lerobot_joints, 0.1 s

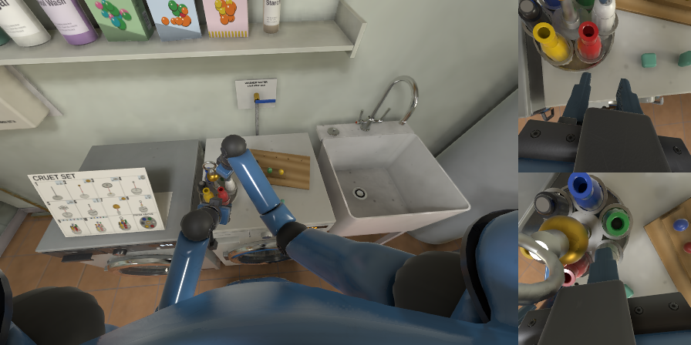R joints -31 26 92 7 -103 -20, 533 87 162, 17 23 -96, 80 -60 0, 0. L joints -23 -17 140 -5 -87 8, 400 97 167, 57 -14 -81, -24 -97 0, 36. Torso joints 749. Base. Camera 95 -9 813, 57 -5 -82, -8 -100 0
{"right_j1.pos": -31.1, "right_j2.pos": 26.2, "right_j3.pos": 92.5, "right_j4.pos": 6.5, "right_j5.pos": -103.2, "right_j6.pos": -19.7, "right_grip.pos": 0, "left_j1.pos": -23.5, "left_j2.pos": -17.5, "left_j3.pos": 140.2, "left_j4.pos": -5.5, "left_j5.pos": -87.1, "left_j6.pos": 7.8, "left_grip.pos": 38, "t1.pos": 748.6, "forward.pos": 0.0, "left.pos": 0.0, "turn_left.pos": 0.0}

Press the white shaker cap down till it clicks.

{"right_j1.pos": -31.3, "right_j2.pos": 26.0, "right_j3.pos": 92.4, "right_j4.pos": 6.3, "right_j5.pos": -103.5, "right_j6.pos": -19.9, "right_grip.pos": 0, "left_j1.pos": -23.2, "left_j2.pos": -17.1, "left_j3.pos": 140.4, "left_j4.pos": -5.3, "left_j5.pos": -87.6, "left_j6.pos": 7.5, "left_grip.pos": 38, "t1.pos": 747.4, "forward.pos": 0.1, "left.pos": 0.1, "turn_left.pos": 0.0}
